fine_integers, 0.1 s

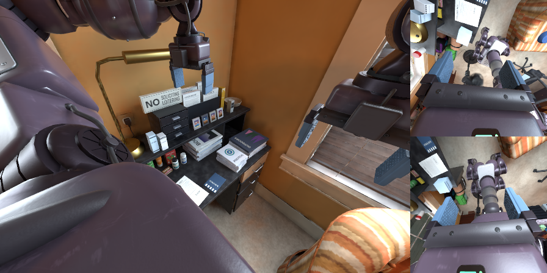R 386 43 617, 0 0 -100, 0 -100 0, 94. L 356 397 652, 5 0 -100, 25 -97 1, 94. Camera 114 65 772, 53 60 -60, 75 -66 0
38589,4318,61703,-31413,-3,5,9400,35593,39720,65199,31136,3994,726,9400

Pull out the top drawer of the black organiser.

38622,4349,61682,-31418,-6,22,9400,39318,42574,63604,30471,6792,1216,9400
